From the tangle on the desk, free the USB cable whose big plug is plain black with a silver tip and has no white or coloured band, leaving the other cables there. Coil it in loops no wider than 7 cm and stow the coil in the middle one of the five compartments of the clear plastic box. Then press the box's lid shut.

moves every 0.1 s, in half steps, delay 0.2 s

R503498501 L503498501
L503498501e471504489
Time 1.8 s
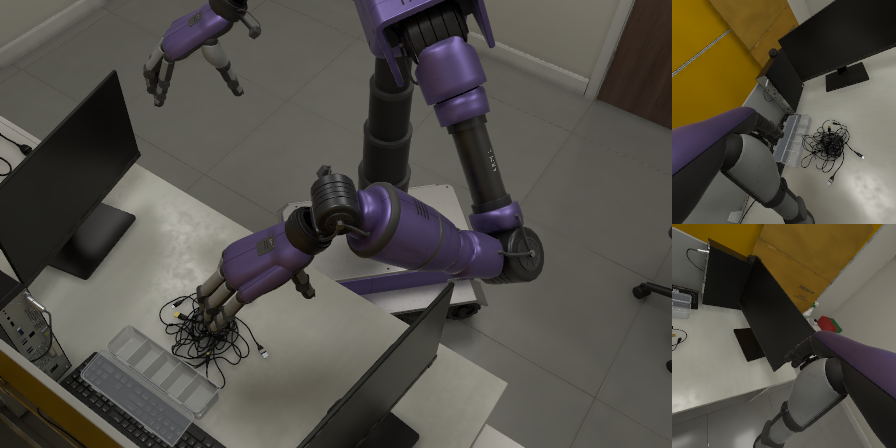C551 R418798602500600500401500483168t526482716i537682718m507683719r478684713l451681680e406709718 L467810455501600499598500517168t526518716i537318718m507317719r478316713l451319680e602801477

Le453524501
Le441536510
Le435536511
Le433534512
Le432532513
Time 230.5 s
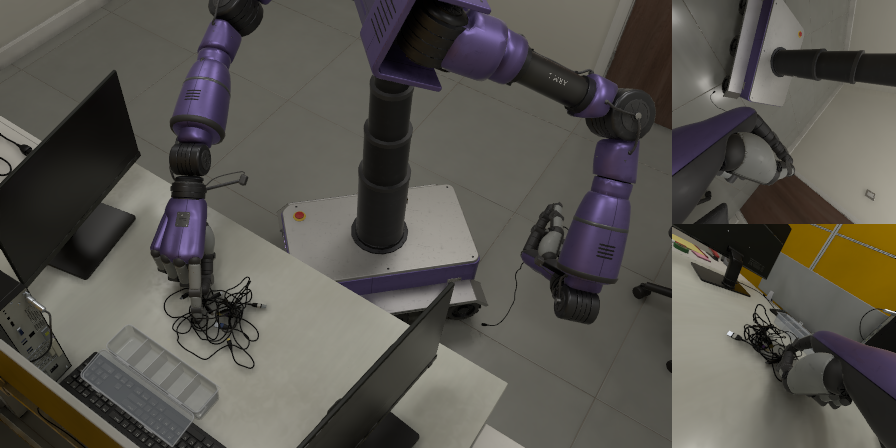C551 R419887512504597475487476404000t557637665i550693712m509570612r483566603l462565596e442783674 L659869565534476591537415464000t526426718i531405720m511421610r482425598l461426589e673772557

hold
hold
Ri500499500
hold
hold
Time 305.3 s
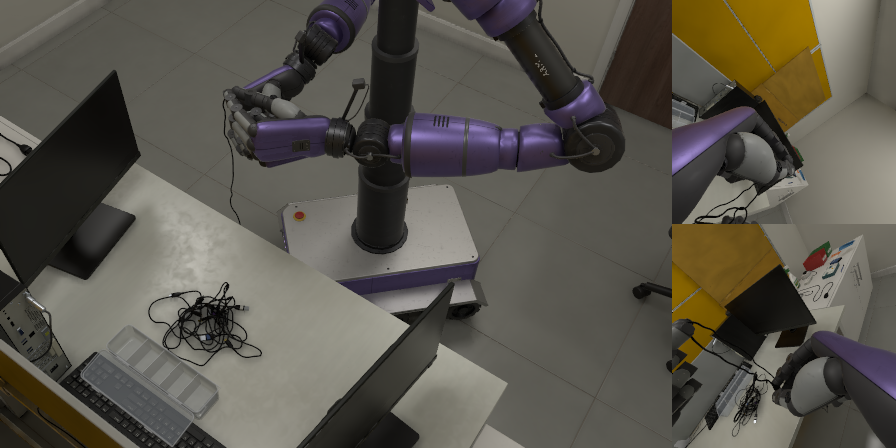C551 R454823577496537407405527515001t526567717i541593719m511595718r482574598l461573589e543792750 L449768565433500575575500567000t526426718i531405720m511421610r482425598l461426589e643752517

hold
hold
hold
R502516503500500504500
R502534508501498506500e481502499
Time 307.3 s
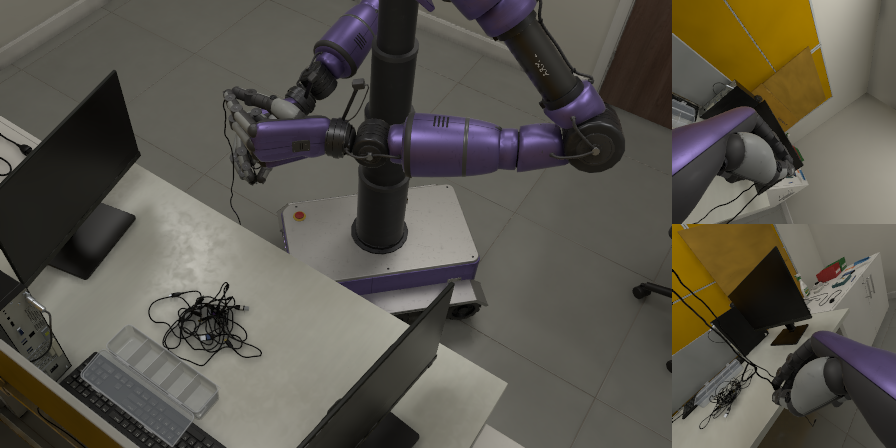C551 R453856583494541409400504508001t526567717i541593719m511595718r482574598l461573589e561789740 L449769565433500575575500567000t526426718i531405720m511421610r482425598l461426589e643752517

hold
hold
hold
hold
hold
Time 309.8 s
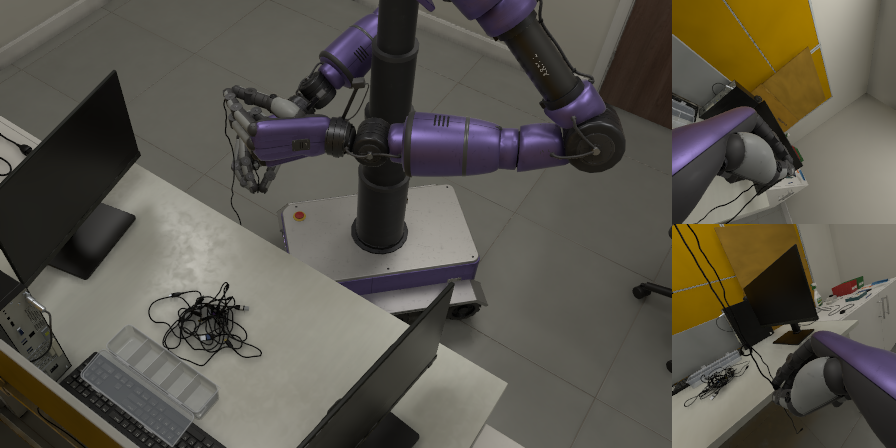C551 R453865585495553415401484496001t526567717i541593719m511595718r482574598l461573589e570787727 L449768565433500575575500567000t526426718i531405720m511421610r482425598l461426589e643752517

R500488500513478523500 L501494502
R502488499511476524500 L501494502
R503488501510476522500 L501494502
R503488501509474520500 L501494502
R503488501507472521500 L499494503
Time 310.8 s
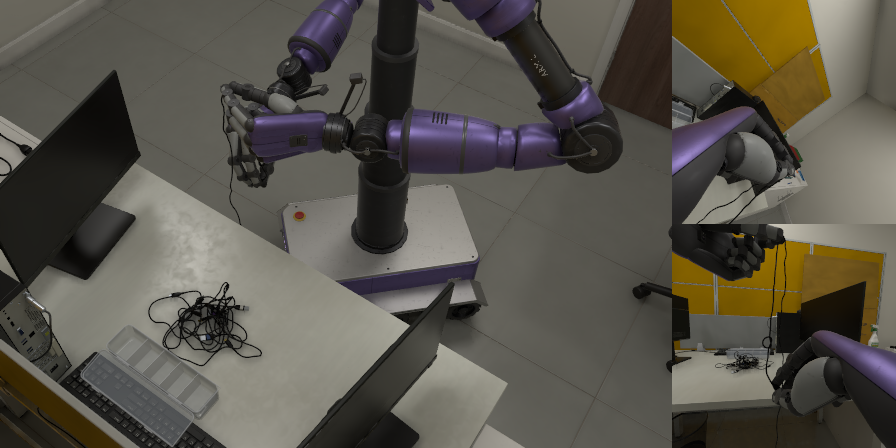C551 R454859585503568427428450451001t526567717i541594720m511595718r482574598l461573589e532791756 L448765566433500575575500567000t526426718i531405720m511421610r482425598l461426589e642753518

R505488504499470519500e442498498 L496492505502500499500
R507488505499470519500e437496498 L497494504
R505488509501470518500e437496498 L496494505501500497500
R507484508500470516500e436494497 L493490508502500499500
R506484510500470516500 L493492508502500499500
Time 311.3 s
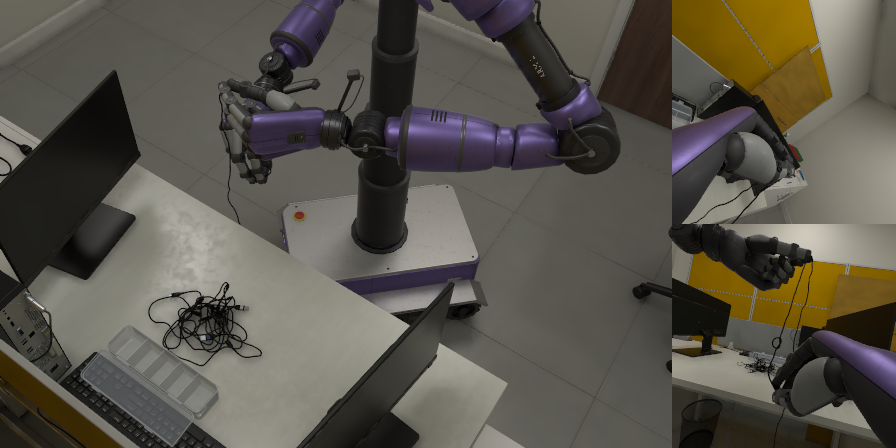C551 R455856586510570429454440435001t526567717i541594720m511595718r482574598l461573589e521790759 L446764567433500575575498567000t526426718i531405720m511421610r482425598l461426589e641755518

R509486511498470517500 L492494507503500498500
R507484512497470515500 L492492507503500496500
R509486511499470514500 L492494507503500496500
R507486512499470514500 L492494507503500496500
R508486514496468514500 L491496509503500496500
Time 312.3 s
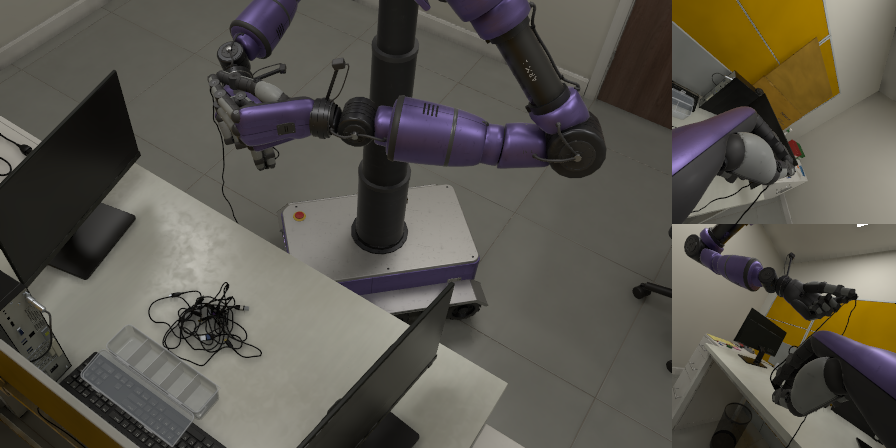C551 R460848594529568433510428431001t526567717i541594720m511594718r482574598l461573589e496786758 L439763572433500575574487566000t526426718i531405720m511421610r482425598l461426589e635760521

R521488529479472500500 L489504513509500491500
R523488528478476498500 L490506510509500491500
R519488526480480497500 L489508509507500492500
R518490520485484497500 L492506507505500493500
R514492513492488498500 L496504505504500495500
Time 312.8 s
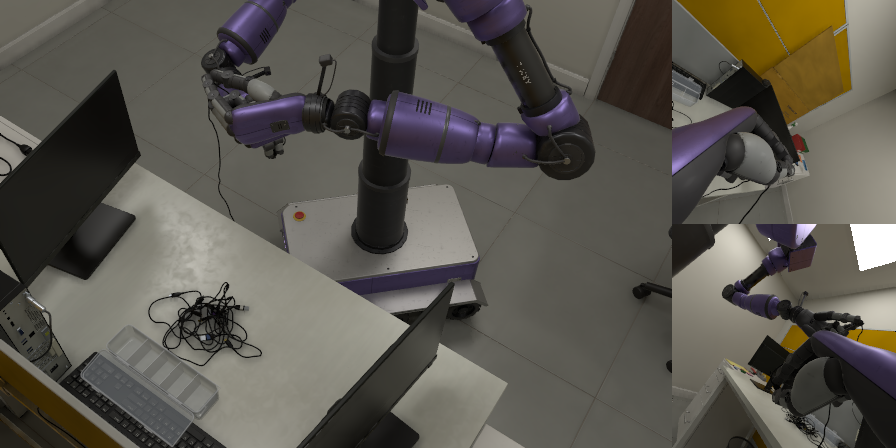C551 R465844601542554426522416451001t526567717i541594720m511594718r482574598l461573589e492786752 L435765575433500575572476565000t526426718i531405720m511421610r482425598l461426589e631765523

hold
R505500502500496500500
hold
hold
R503500501501500502500
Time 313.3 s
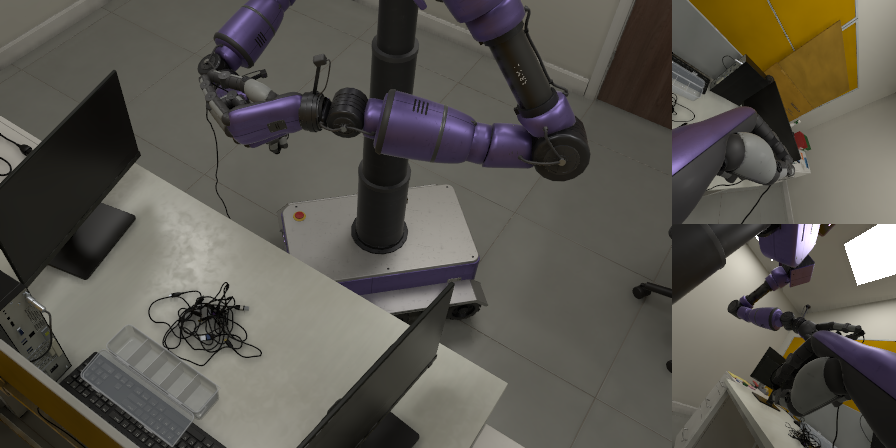C551 R466843602545551427523414454001t526567717i541594720m511594718r482574598l461573589e490785749 L435766575433500575572473564000t526426718i531405720m511421610r482425598l461426589e630765524

hold
hold
hold
hold
hold
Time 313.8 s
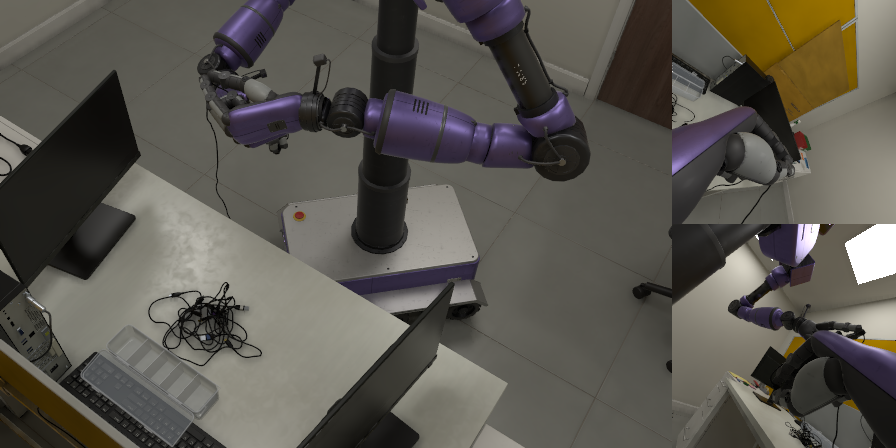C551 R466843602545552427523414454001t526567717i541594720m511594718r482574598l461573589e490785750 L435766575433500575572474564000t526426718i531405720m511421610r482425598l461426589e630765524

hold
hold
hold
hold
hold
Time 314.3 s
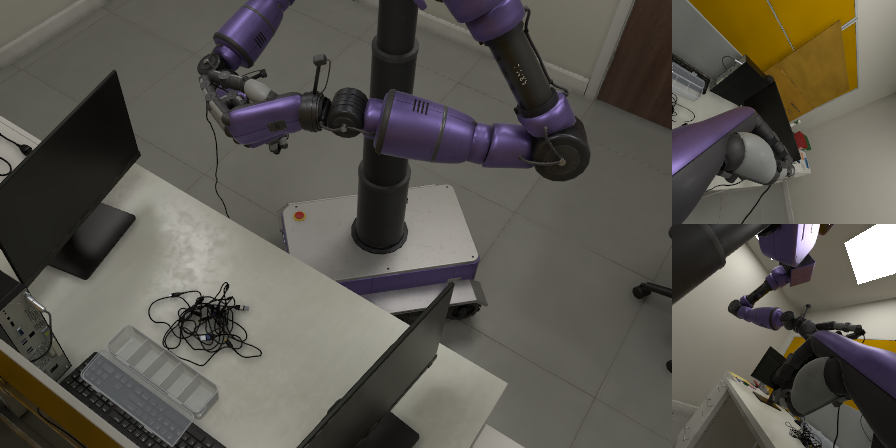C551 R466843602545552427523414454001t526567717i541594720m511594718r482574598l461573589e490785750 L435766575433500575572474564000t526426718i531405720m511421610r482425598l461426589e630765524

hold
hold
hold
hold
hold
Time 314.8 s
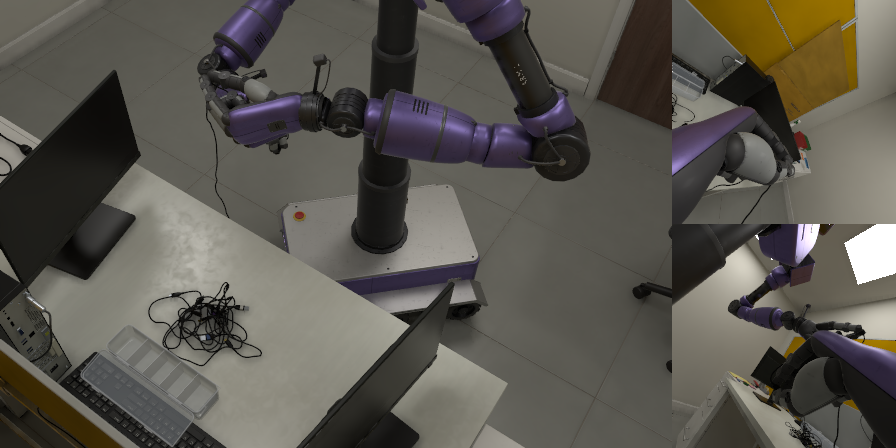C551 R466843602545552427523414454001t526567717i541594720m511594718r482574598l461573589e490785750 L435766575433500575572474564000t526426718i531405720m511421610r482425598l461426589e630765524

hold
hold
hold
hold
hold
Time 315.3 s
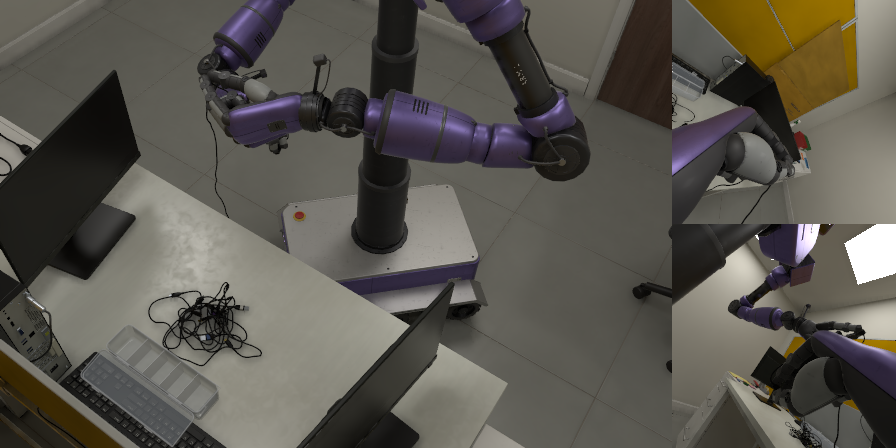C551 R466843602545552427523414454001t526567717i541594720m511594718r482574598l461573589e490785750 L435766575433500575572474564000t526426718i531405720m511421610r482425598l461426589e630765524

hold
hold
hold
hold
hold
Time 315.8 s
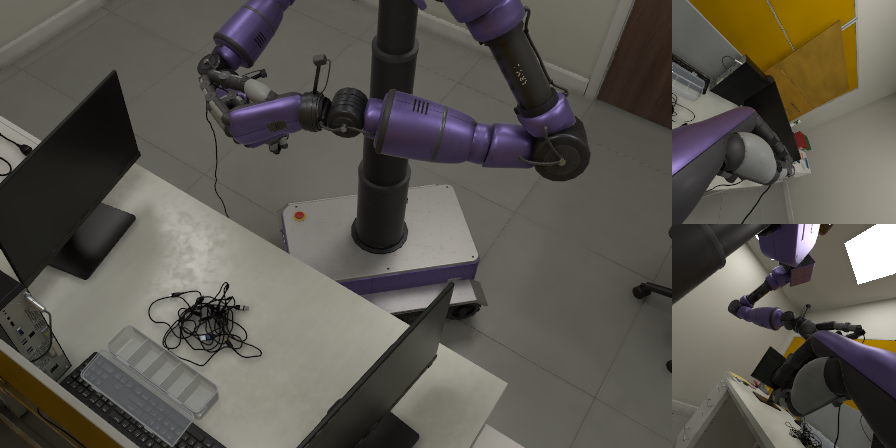C551 R466843602545552427523414454001t526567717i541594720m511594718r482574598l461573589e490785750 L435766575433500575572474564000t526426718i531405720m511421610r482425598l461426589e630765524

hold
hold
R508496507496496500500 L499500503503500496500
R513490516488492500500 L496504505506500494500
R518484524480490497500 L491508508507500492500
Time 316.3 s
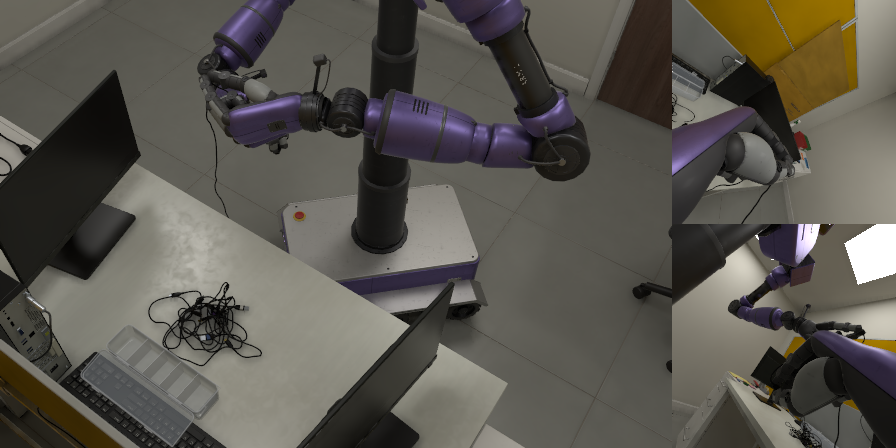C551 R467843602546551427524414455001t526567717i541594720m511594718r482574598l461573589e490785749 L434766575433500575572472564000t526426718i531405720m511421610r482425598l461426589e630766524

R522478531475486496500 L489514509509500488500
R528472534473484497500 L488516511513500486500
R530464538476482498500 L488520511516500484500
R531460540479480496500 L489524509517500481500
R531458540482480492500 L490526506516500480500
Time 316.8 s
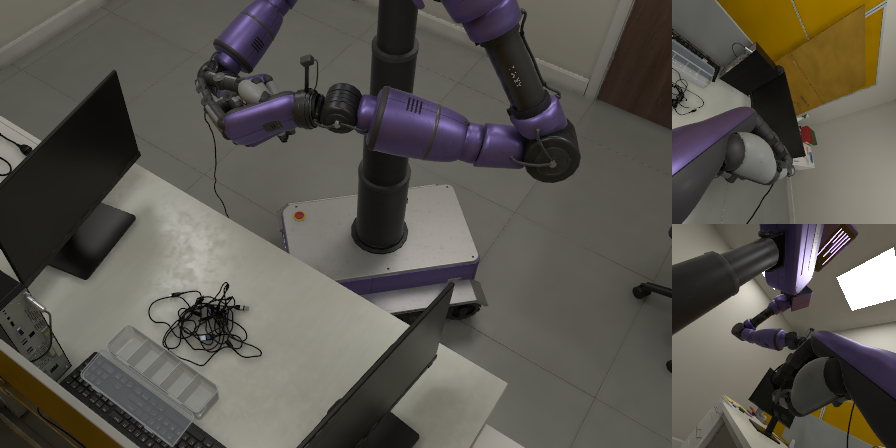C551 R474834611556532424525405479001t526567717i541594720m511594718r482574598l461573589e490786745 L430771578433499575567455559000t526426718i531405720m511421610r482425598l461426589e625770526

R530454538486484487500e474492482 L490530503514500481500
R531450535489486485500e477492497 L490530503514500483500
R528446534490490487500e486494503 L493532504515500482500
R525444532492492486500e499498503 L493536504515500482500
R523440528492492486500e504502503 L494538501514500481500
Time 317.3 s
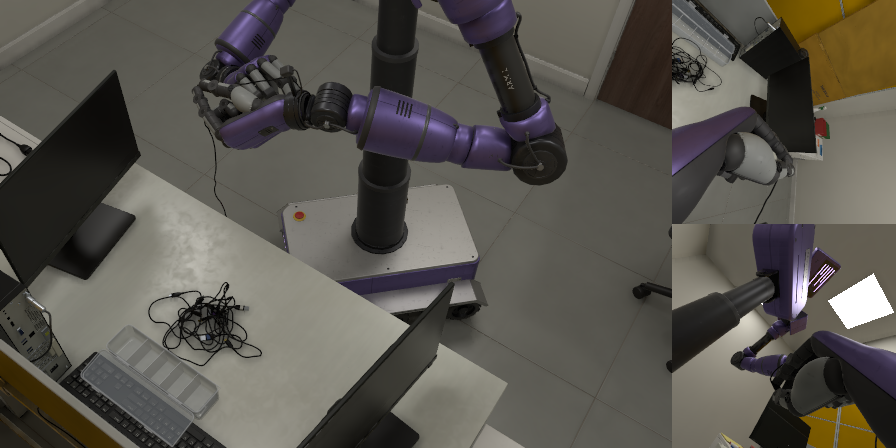C551 R481821620566519428517402489001t526567717i541594720m511594718r482574598l461573589e489785750 L428778579433499574558437552000t526426718i531405720m511421610r482425598l461426589e620773528

R520438523491494484500e504502500 L496540500514502481500e445522480
R518434515490496487500e503502498 L498538501514502481500e446520477
R512432509490498487500 L498538501515500482500e449518483
R510430501492500486500 L500540500513500482500
R509432495495502487500 L500540500512500484500
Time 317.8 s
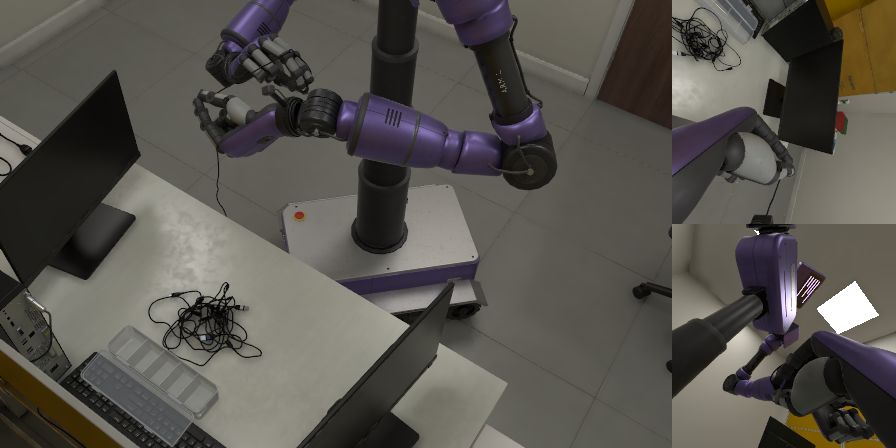C551 R484802624572508431504400492001t526567717i541594720m510594718r482574598l461573589e494785757 L426790581433499574544419539000t526426718i531405720m511421610r482425598l461426589e615775526

R506432490495504487500 L502538499510500485500
R500432484496506484500 L502536499510500485500
R496434477496510484500 L501536497508500486500
R492438473495512487500 L501536497508500486500
R489442467493514488500 L503536498508500486500
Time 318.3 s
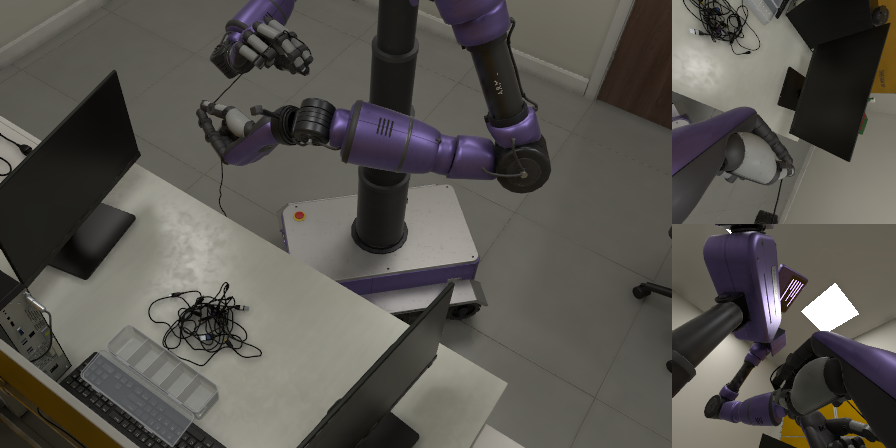C551 R483785619570498429488401491001t527567717i541594720m510593718r482574598l461573589e498786760 L427799583433499574534410529000t526427718i531405720m511421610r482425598l461426589e612777525

R484446463492516491500 L503538498508500486500
R482452460490520494500 L503538498508500486500
R478456457488522495500 L502536499508500486500e454514482
R474460457487522498500 L503536498508500486500e456514483
R468462456488524500500 L503534498508500486500
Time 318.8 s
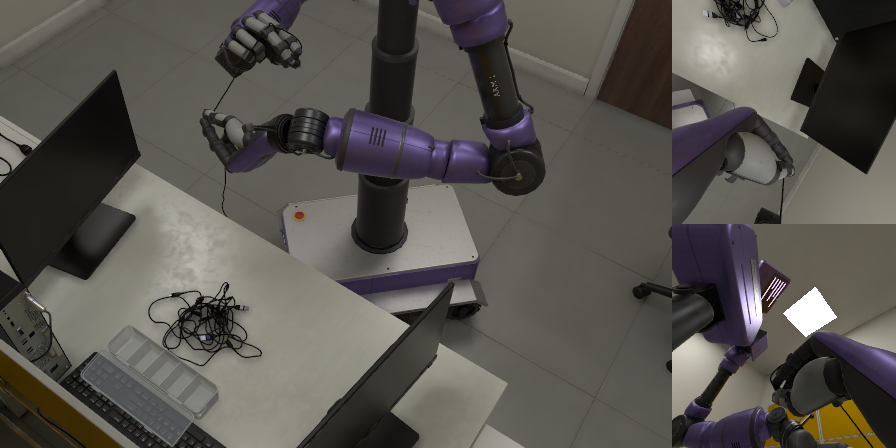C551 R476773608561486422475403497001t527566718i541594720m510592718r482574598l461573589e503788755 L427807584433499574522404519000t526427719i531406720m511421610r482425598l461426589e608777523

R464464456491524500500e508508445 L504532500508500489500
R462466457494522501500e506506446 L504530500506500490500
R463468459496522500500e500504452 L506530499504500491500
R459470459498524501500e498502455 L506528499504500491500
R457472460500524500500e494500457 L507528501504502491500
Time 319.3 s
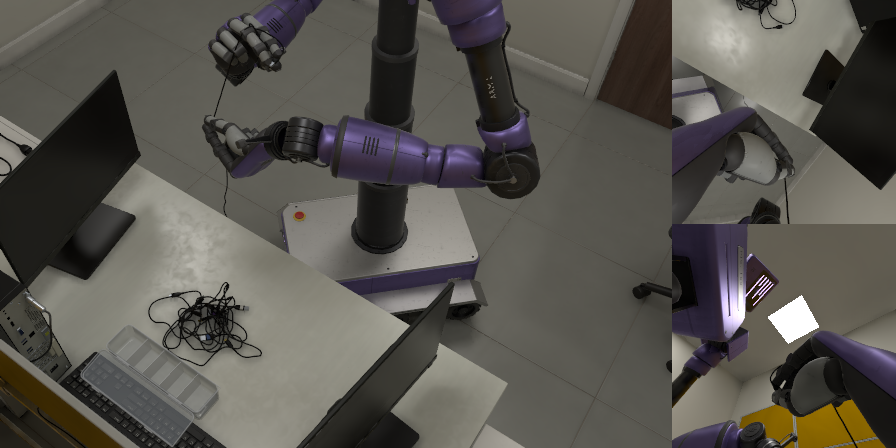C551 R464767595546478414468406507001t527566718i541594720m510592718r482574598l461573589e508791743 L428812585433499574514401510000t526427719i531406720m511421610r482425598l461426589e606778522

R454470459501522502500e491498459 L510526501502502492500
R457474460504520503500 L510524501502500492500
R459478463505520504500 L510524501501500493500
R467480475506516506500 L510522501500500496500
R480480484505512509500
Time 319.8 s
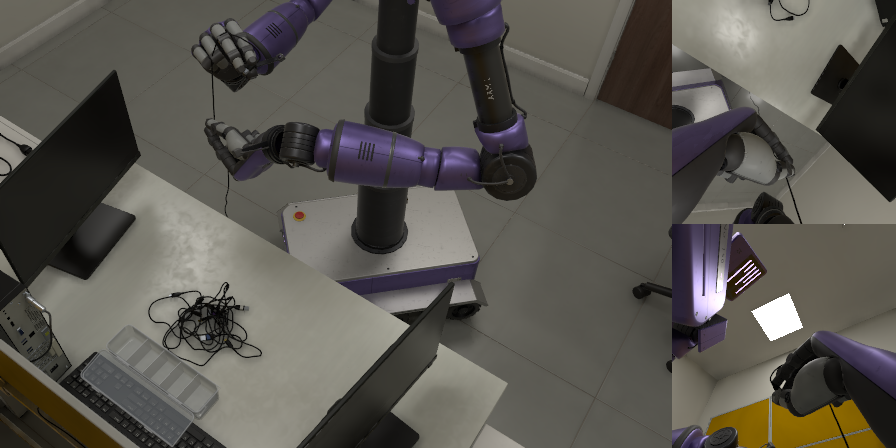C551 R451764585533476408463408511001t527566718i541594720m510592718r482574598l461573589e511791734 L428815586433499574508400506000t526427719i531406720m511421610r482425598l461426589e604779521

R491482491 L509518500498500497500
R498482497504504511500
R502484499
R503486501
hold
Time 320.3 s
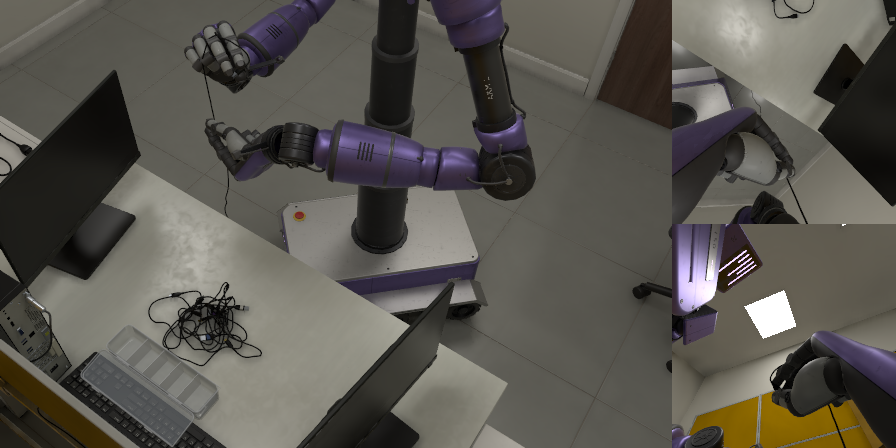C551 R448763583528476407461409512001t527566718i541594720m510592718r482574597l461573589e512792732 L428815586433499574507400505000t526428719i531408720m511421610r482425598l461426589e604779522

hold
hold
hold
R504490500505500513500
hold
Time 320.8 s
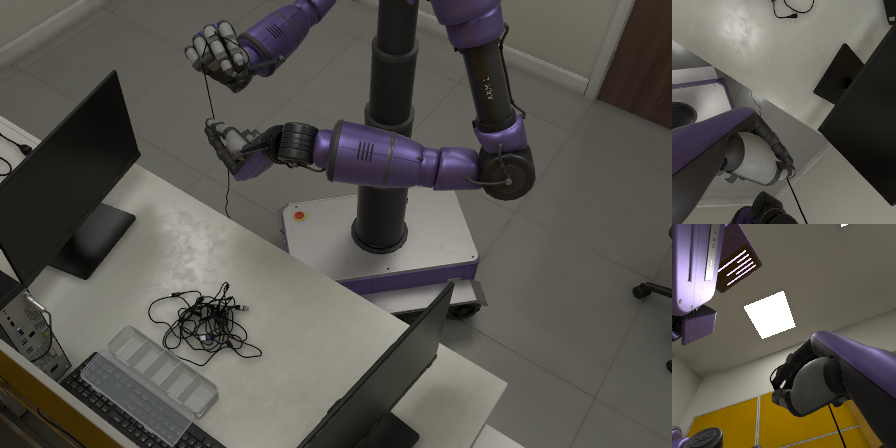C551 R448763583527476407461409512001t527566718i541594720m510592718r482574597l461573589e513792732 L428815586433499574507400505000t526429719i531408720m511421610r482425598l461426589e604779522

hold
R502490499
hold
hold
hold
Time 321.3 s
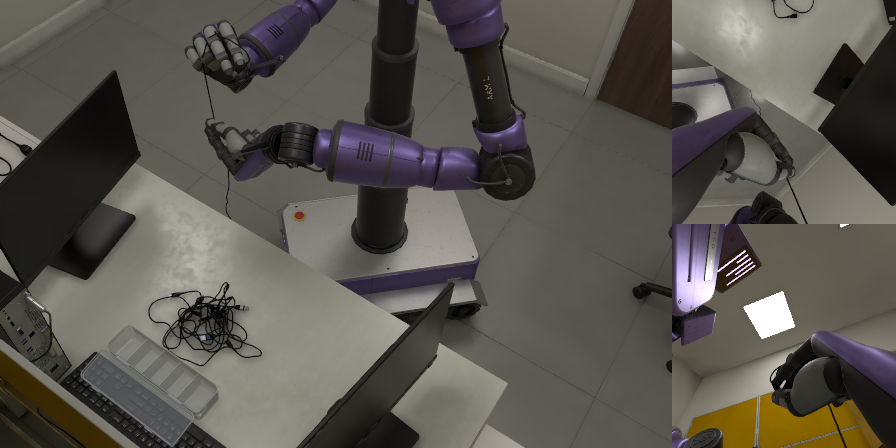C551 R448763583527475407461409513001t527566718i541594720m510592718r482574597l461573589e513792732 L428815586433499574507400505000t526429719i531408720m511421610r482425598l461426589e604779522

hold
hold
hold
hold
hold
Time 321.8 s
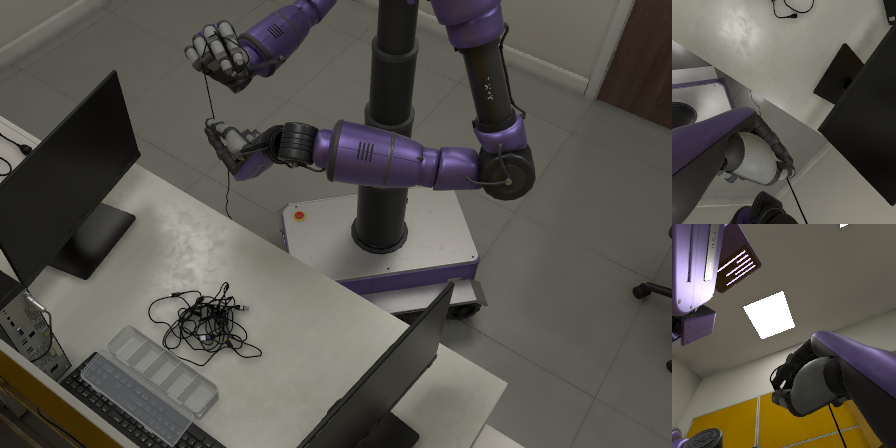C551 R448763583527475407461409513001t527566718i541594720m510592718r482574597l461573589e513792732 L428815586433499574507400505000t526429719i531408720m511421610r482425598l461426589e604779522

hold
hold
hold
hold
hold
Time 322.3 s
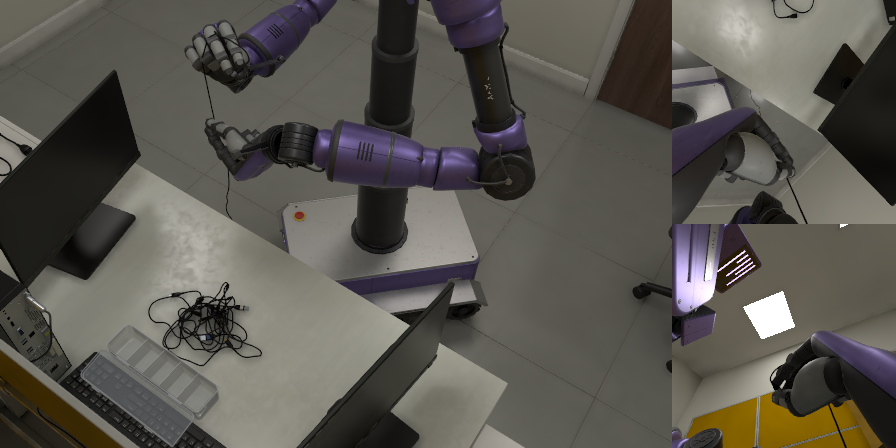C551 R448763583527475407461409513001t527566718i541594720m510592718r482574597l461573589e513792732 L428815586433499574507400505000t526429719i531408720m511421610r482425598l461426589e604779522

hold
hold
hold
R504492500507500508500 L508516498
R506492499509498500500 L508514498
R509494500511496491500 L506508499
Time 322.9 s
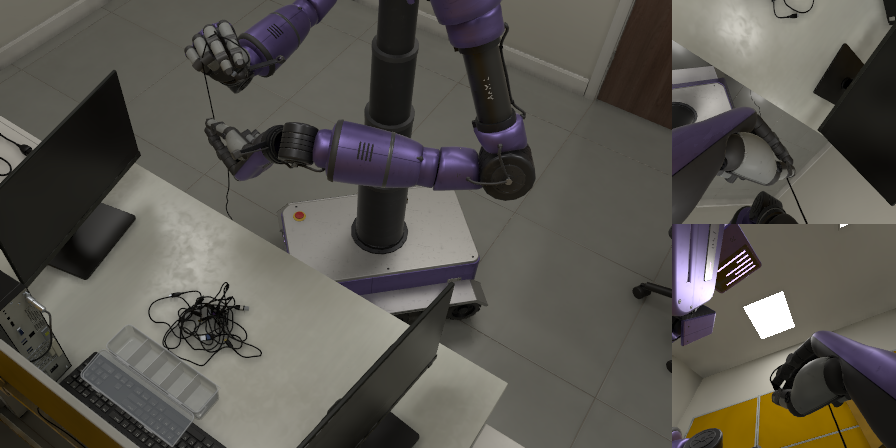C551 R448763583527475407459410513001t527566718i541594720m510592718r482574597l461573589e514792732 L428815586433499574507400505000t526428719i531408720m511421610r482425598l461426589e604779522

R509496500514496483500 L506504499
R511498499515498478500
R511496499516498475500 L503506498
R509496500515498473500 L504510495
R508496498514498472500 L504512495
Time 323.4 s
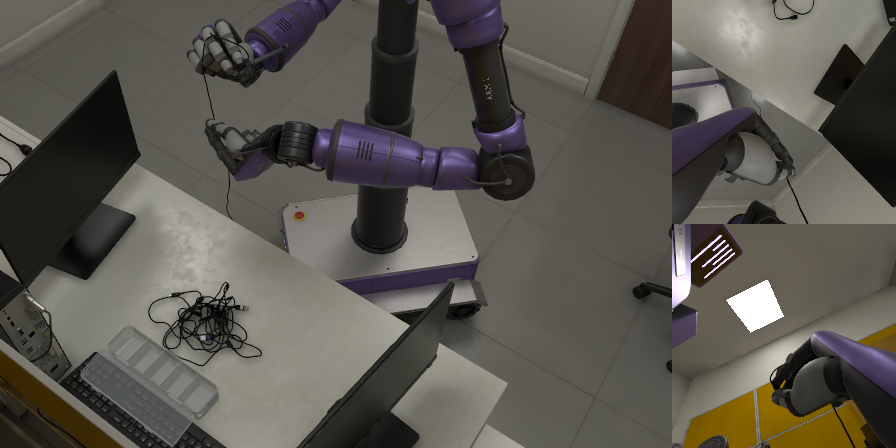C551 R449761582526478406440420502001t527566718i541594720m511593718r482574598l461573589e520793740 L428815586433500574506400506000t526428719i531407720m511421610r482425598l461426589e604779522

R509498495516500471500 L504514495
R509496492516500471500 L506514494
R508498493513500470500 L506516494
R506498490513500470500e507500512 L505518493
R507500487515500469500e502500512 L505520493
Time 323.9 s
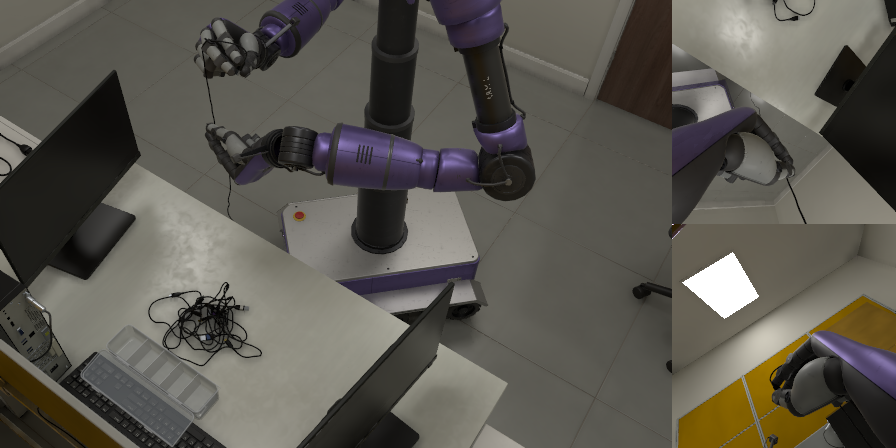C551 R450759580524482405419441491001t527566718i541594720m511593718r482574598l461573589e526792750 L428819584433500574507400506000t526428719i531407720m511421610r482425598l461426589e604778521

R508498486513500470500e495498512 L505520493
R509500488513500470500e490498510 L505520493
R508502489513500470500 L507520492
R508502489514500472500 L506522490
R507502487514500472500 L504520491
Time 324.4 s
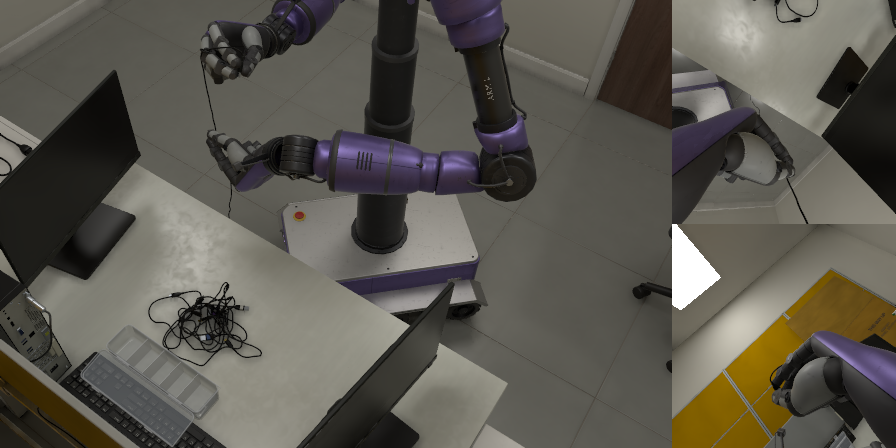C551 R450758577520485403406468485001t527566717i541594720m511593718r482574598l461573589e529792755 L429823582433500574507400506000t526428719i531407720m511421610r482425598l461426589e604778520

R507500487511500471500 L505520493
R505498488508500470500 L505520493
R505498488508498470500 L505520493
R505496488508498470500 L505518493
R500498488508500470500 L505518493
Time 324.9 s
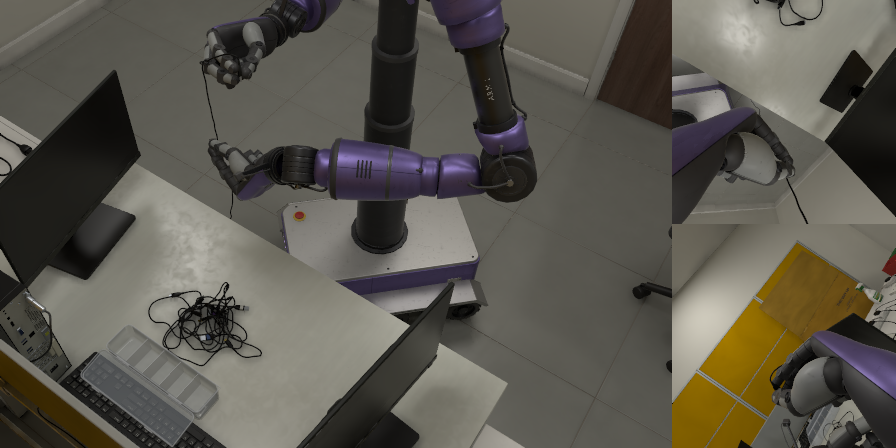C551 R450758573517488402401503483001t527566717i541594720m511593718r482574598l461573589e529792755 L429829580433500575507400506000t526428719i531407720m511421610r482425598l461426589e604778519

R500496488508500470500e460500481 L504518491
R500496488507498468500 L504516491
R496494489507498468500 L503516494
R494494490507500468500 L503516496
R495494491508500470500 L504512495
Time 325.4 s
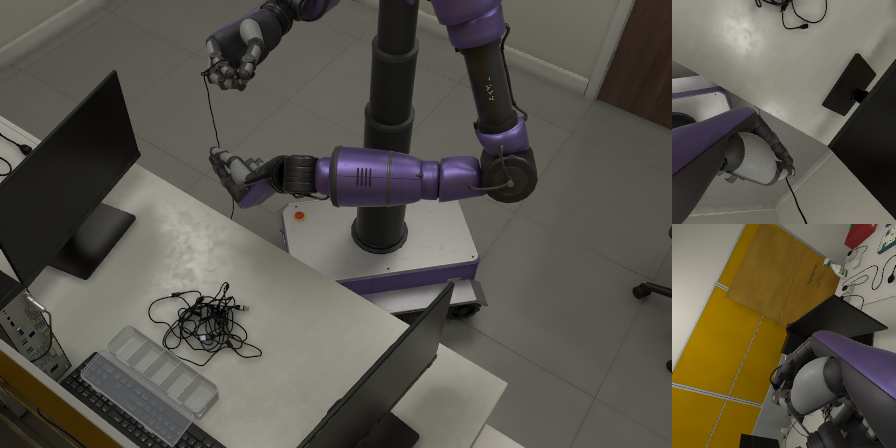C551 R449757570513490401408535484001t527566717i541594720m511593718r482574598l461573589e527792750 L430834578433500575506400506000t526428719i531407720m511421610r482425598l461426589e604778518

R494494494507498471500e449500474 L505512493
R494492497506498469500e442500475 L503512494
R490494503506498469500 L501510497
R491490508506498469500 L502506499
R493484513506498469500e427494488 L503504498
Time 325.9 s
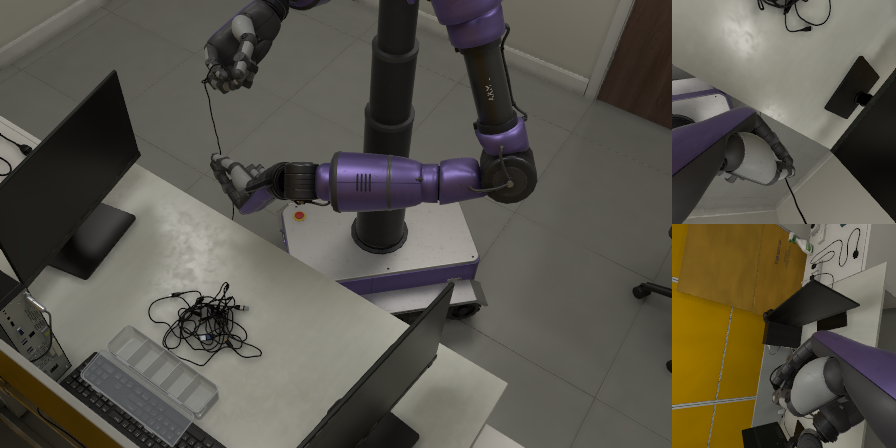C551 R447756569510491401422561487001t527566717i541594720m511593718r482574598l461573589e523793742 L430838576433500574506400506000t526428719i531407720m511421610r482425598l461426589e604778518

R493478516505500472500e409490501 L503502498
R493482516504500479500e419490502
R496490509504498486500
R500496504502496495500
hold
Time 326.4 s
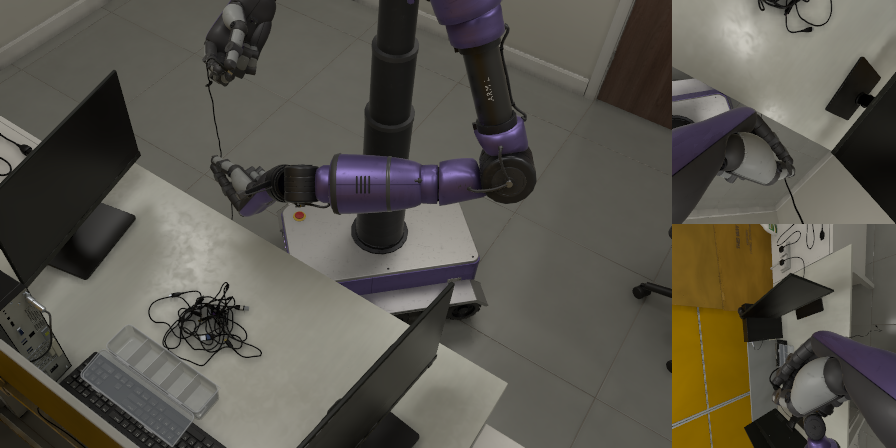C551 R444753573507493400441580490001t527566717i541594720m511593718r482574598l461573589e513792740 L430839576433500574506400506000t526428719i531407720m511421610r482425598l461426589e604778518

L503500501
hold
hold
R503498498500500500500
hold
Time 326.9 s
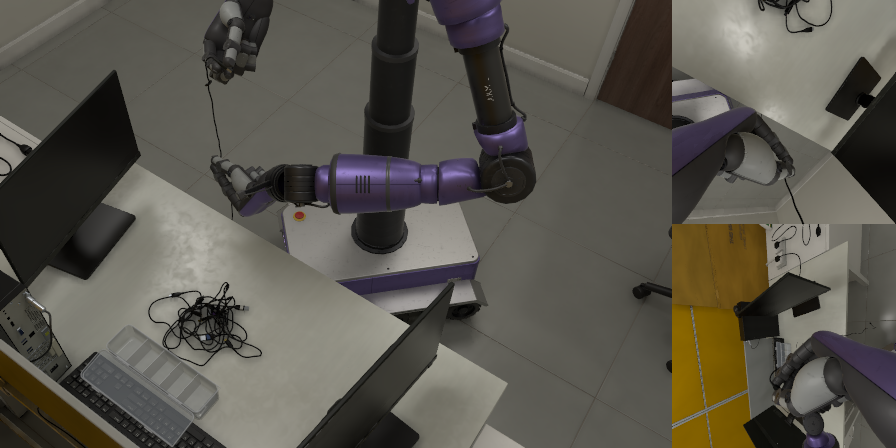C551 R444753573509493401442581490001t527566717i541594720m511593718r482574598l461573589e511791741 L430839576433500574506400506000t526428719i531407720m511421610r482425598l461426589e604778518

L503498501
hold
L504498500
hold
hold
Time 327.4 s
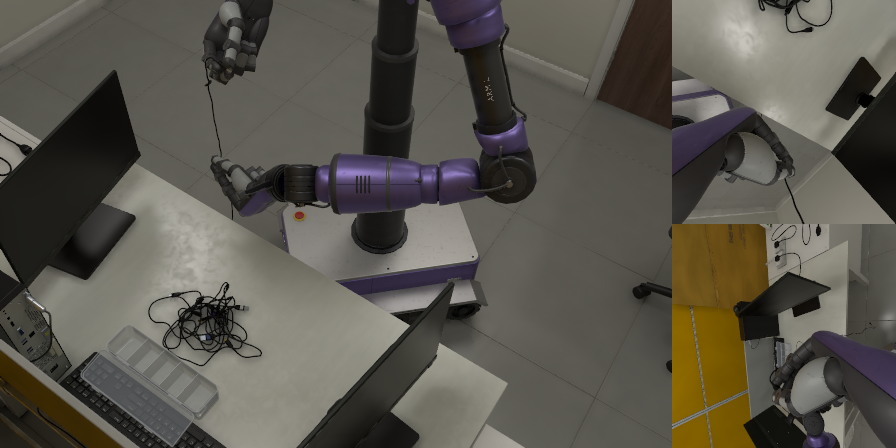C551 R444752573508493401442581490001t527566717i541594720m511593718r482574598l461573589e511791740 L430839576433501574506400506000t526428719i531407720m511421610r482425598l461426589e604778518

hold
hold
hold
hold
hold
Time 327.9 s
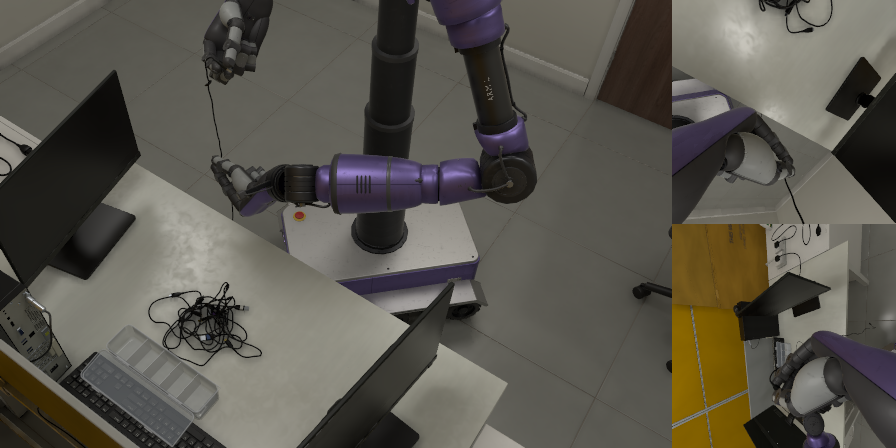C551 R444752573508493401442581490001t527566717i541594720m511593718r482574598l461573589e511791740 L430839576433500574506400506000t526428719i531407720m511421610r482425598l461426589e604778518

hold
R508500502493500499500
R511502503486498499500
R507506505476498498500 L503498501
R501504506469500499500 L503496501
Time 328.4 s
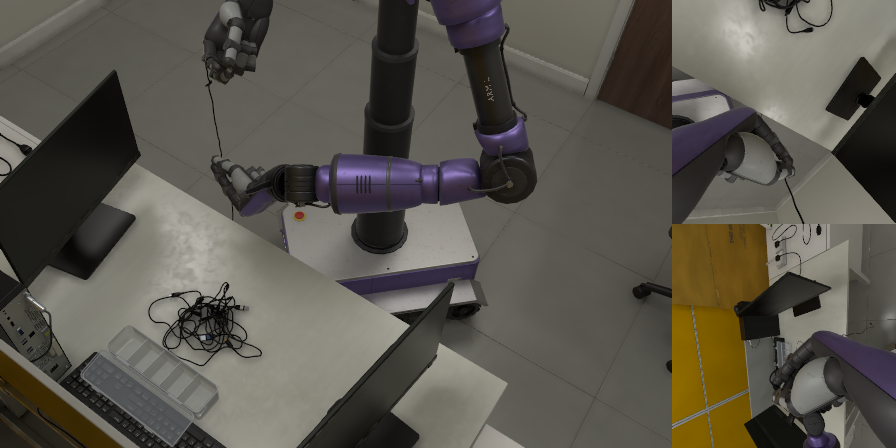C551 R444752573509490401442581487001t527566717i541594720m511593718r482574598l461573589e513792743 L430839576433500574506400506000t526428719i531407720m511421610r482425598l461426589e604778518

R497506506472502507500 L501492502
R497502506478504517500 L503490501
R498504505487508526500 L503490501
R500506504494510531500 L503492501
R505506502497512531500 L503492501
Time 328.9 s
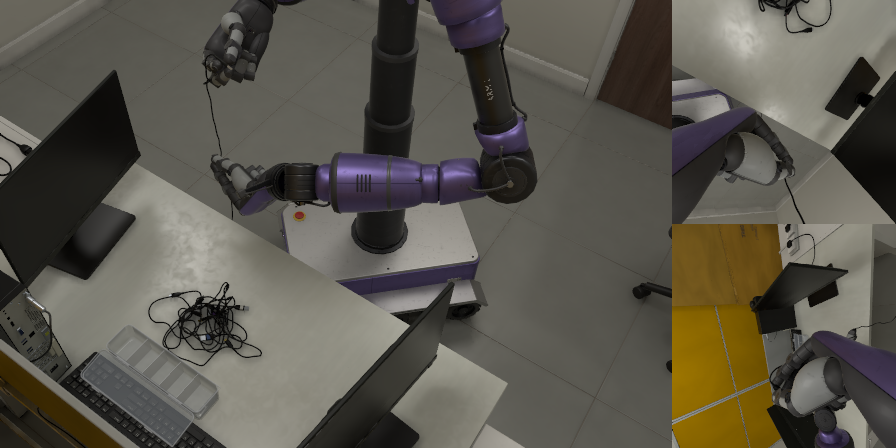C551 R444752574511468406436570469001t527566717i541594720m511593718r482574598l461573589e520791752 L430837576433501574506400506000t526428719i531407720m511421610r482425598l461426589e604777518

R510504501497512531500 L502494499
R512504500497512531500 L502494499
R512504500498512533500 L503492501
R513504499500512532500 L503492501
R512502498502510533500 L503492501
